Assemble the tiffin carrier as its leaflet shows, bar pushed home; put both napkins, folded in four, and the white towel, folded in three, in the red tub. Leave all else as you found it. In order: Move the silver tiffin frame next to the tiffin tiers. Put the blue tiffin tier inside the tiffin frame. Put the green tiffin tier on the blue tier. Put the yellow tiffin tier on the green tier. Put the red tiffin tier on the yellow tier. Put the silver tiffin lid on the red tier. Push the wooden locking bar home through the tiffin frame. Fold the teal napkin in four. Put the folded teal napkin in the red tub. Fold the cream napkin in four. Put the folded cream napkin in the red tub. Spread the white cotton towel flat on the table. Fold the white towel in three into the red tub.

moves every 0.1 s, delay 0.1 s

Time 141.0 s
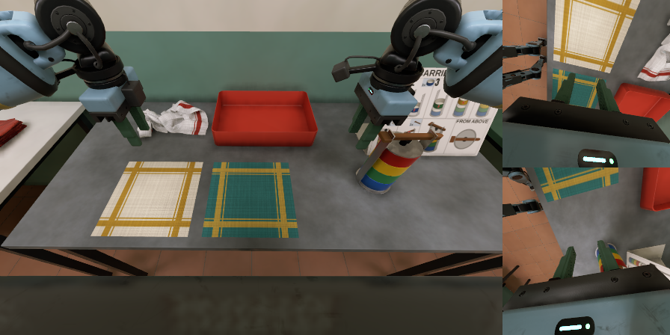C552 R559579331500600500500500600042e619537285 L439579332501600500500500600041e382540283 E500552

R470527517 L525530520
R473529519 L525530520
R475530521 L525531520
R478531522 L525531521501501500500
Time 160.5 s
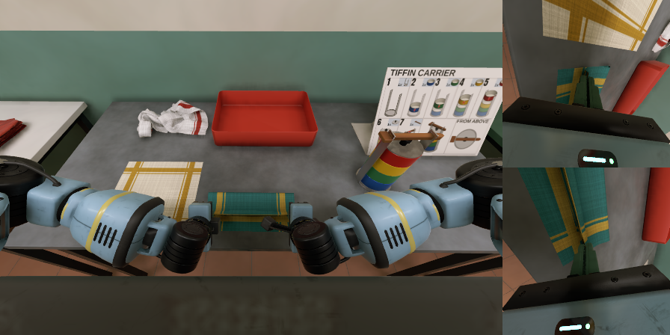C552 R531637313500576564500436576002e602571291 L470638312500577564500436577002e398570290 E500552

hold
hold
R500500500500500500505 L500500500500500500505
hold
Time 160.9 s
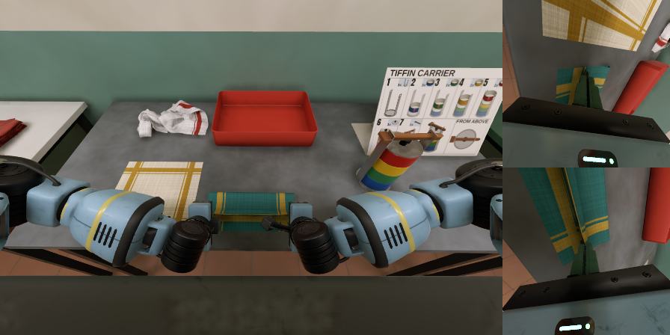C552 R531637313500577564500436577002e602571291 L470638312500577564500436577002e398570290 E500552

R500499500500500500516 L500499500500500500514
hold
hold
hold
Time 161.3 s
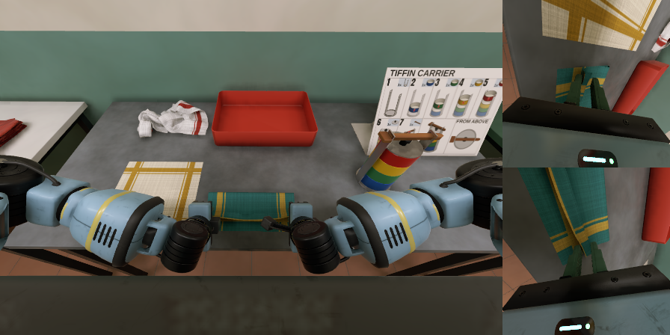C552 R531637313500577564500436577018e603571291 L470637312500577564500436577018e398570290 E500552

R500500500500500500513 L500500500500500500513
R500499500
L500499500
hold
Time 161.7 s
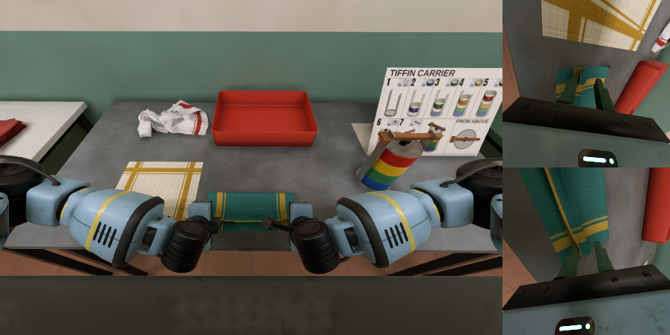C552 R531637313500577564500436577031e603571291 L470637312500577564500436577031e398570290 E500552

R500500500500500500505 L500500500500500500505
L500500500
hold
hold
